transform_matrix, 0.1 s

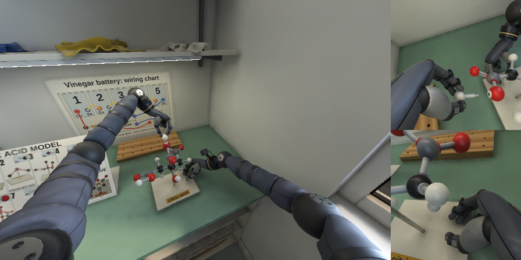R 511 231 36, -57 45 -68, 72 68 -15, 22, tips 15 28 124, 24 65 125, 6 65 125, -10 41 66, -22 39 60. L 579 386 209, -34 -19 -92, -77 62 16, 14, tips 15 -32 125, 24 -61 126, 6 -62 125, -10 -43 56, -22 -42 51. Base. Head 22 33. Camera 129 31 591, 78 31 -54, 37 -93 0
right matrix: -0.395 0.718 -0.573 0.511 0.576 0.679 0.455 0.231 0.716 -0.151 -0.682 0.036; gripper: 0.022; thumb: 0.015 0.028 0.124; index: 0.024 0.065 0.125; middle: 0.006 0.065 0.125; ring: -0.010 0.041 0.066; little: -0.022 0.039 0.060
left matrix: -0.538 -0.771 -0.341 0.579 -0.762 0.618 -0.194 0.386 0.360 0.156 -0.920 0.209; gripper: 0.014; thumb: 0.015 -0.032 0.125; index: 0.024 -0.061 0.126; middle: 0.006 -0.062 0.125; ring: -0.010 -0.043 0.056; little: -0.022 -0.042 0.051
base: 0.000 0.000 0.000
head: 0.382 0.580

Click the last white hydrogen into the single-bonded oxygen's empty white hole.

right matrix: -0.389 0.709 -0.588 0.507 0.593 0.681 0.430 0.229 0.705 -0.181 -0.685 0.016; gripper: 0.031; thumb: 0.015 0.028 0.125; middle: 0.003 0.084 0.131; little: -0.021 0.039 0.060
left matrix: -0.532 -0.767 -0.358 0.572 -0.758 0.620 -0.203 0.380 0.378 0.164 -0.911 0.204; gripper: 0.000; thumb: 0.016 -0.041 0.122; index: 0.023 -0.056 0.124; middle: 0.006 -0.058 0.124; ring: -0.010 -0.042 0.057
head: 0.380 0.580
